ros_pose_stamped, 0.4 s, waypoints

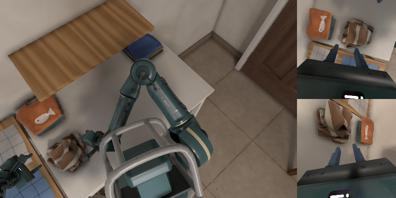R 375 79 929, 62 34 -71, 67 23 70, 38. L 423 284 979, 32 -42 -85, -94 -2 -35, 49. Base. Camera 2 39 1891, 32 -29 -90, -66 -75 1
right_pose: {position: {x: 0.3753, y: 0.0786, z: 0.9295}, orientation: {x: 0.518, y: 0.765, z: 0.342, w: 0.172}}
right_gripper: {position: 0.0382}
left_pose: {position: {x: 0.4226, y: 0.2837, z: 0.9793}, orientation: {x: 0.660, y: -0.700, z: 0.273, w: 0.028}}
left_gripper: {position: 0.0489}
base: {forward: 0.0000, left: 0.0000, turn_left: 0.000}

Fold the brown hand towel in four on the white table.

right_pose: {position: {x: 0.3306, y: 0.1030, z: 0.8881}, orientation: {x: 0.468, y: 0.778, z: 0.360, w: 0.214}}
right_gripper: {position: 0.0349}
left_pose: {position: {x: 0.3866, y: 0.2856, z: 0.9699}, orientation: {x: 0.664, y: -0.696, z: 0.261, w: 0.082}}
left_gripper: {position: 0.0459}
